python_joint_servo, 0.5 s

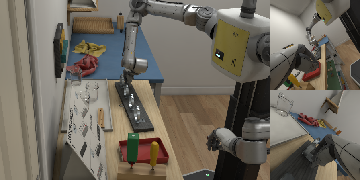R joints 74 71 -123 108 -127 80 -18, 392 -518 37, -4 -17 -99, -3 -99 17, 0, tips 18 42 122, 19 59 124, 7 47 73, -11 44 65. L joints 7 79 -13 104 143 -75 -87, 431 371 193, -3 -47 -88, 6 88 -47, 0, tips 19 -53 132, 24 -61 136, 6 -49 132, -11 -55 131. Torso joints 816. Camera 1207 1177 968, -41 -79 -46, -90 43 6
right.servo_j([1.299, 1.239, -2.148, 1.892, -2.217, 1.399, -0.319])
right.gripper.move(0.000)
right.move_thumb(0.018, 0.042, 0.122)
right.move_index(0.019, 0.059, 0.124)
right.move_middle(0.007, 0.047, 0.073)
right.move_ring(-0.011, 0.044, 0.065)
left.servo_j([0.131, 1.371, -0.233, 1.818, 2.492, -1.305, -1.511])
left.gripper.move(0.000)
left.move_thumb(0.019, -0.053, 0.132)
left.move_index(0.024, -0.061, 0.136)
left.move_middle(0.006, -0.049, 0.132)
left.move_ring(-0.011, -0.055, 0.131)
torso.move(0.816)

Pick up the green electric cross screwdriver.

right.servo_j([1.326, 1.267, -2.149, 1.920, -2.208, 1.413, -0.335])
right.move_thumb(0.017, 0.045, 0.121)
right.move_index(0.020, 0.056, 0.123)
right.move_middle(0.006, 0.047, 0.073)
left.move_thumb(0.021, -0.074, 0.121)
left.move_index(0.021, -0.042, 0.128)
left.move_middle(0.006, -0.047, 0.131)
